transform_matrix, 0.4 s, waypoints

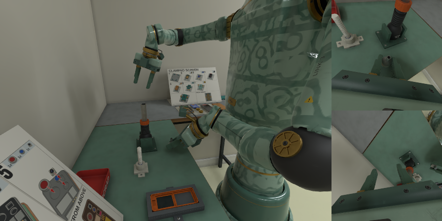R 487 -181 255, 33 -6 -94, -88 35 -33, 55. L 367 -2 42, 69 -35 -63, -46 -89 0, 25. Base. Camera 399 539 374, -2 -94 -33, -100 3 -2
right matrix: -0.347 -0.877 0.332 0.487 -0.936 0.348 -0.058 -0.181 -0.064 -0.331 -0.941 0.255; gripper: 0.055
left matrix: 0.563 -0.458 0.689 0.367 -0.290 -0.889 -0.354 -0.002 0.774 -0.001 -0.633 0.042; gripper: 0.025
base: 0.000 0.000 0.000

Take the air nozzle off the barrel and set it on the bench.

right matrix: -0.598 -0.774 0.209 0.484 -0.798 0.599 -0.064 -0.160 -0.076 -0.205 -0.976 0.250
left matrix: 0.567 -0.458 0.684 0.366 -0.289 -0.889 -0.356 -0.001 0.771 0.004 -0.636 0.015; gripper: 0.000
